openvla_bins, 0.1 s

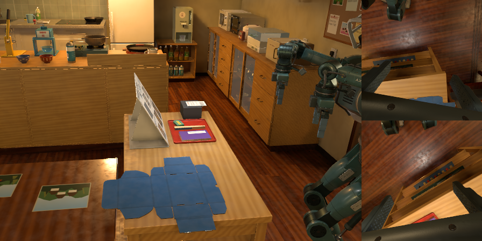R 453 -107 1527, -3 92 40, -22 38 -90, 110. L 490 23 1183, -3 92 40, -22 38 -90, 110. Base. Camera 847, 3 -92 -40

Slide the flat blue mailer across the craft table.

128 128 128 128 128 128 255 128 128 128 128 128 128 255 130 131 129
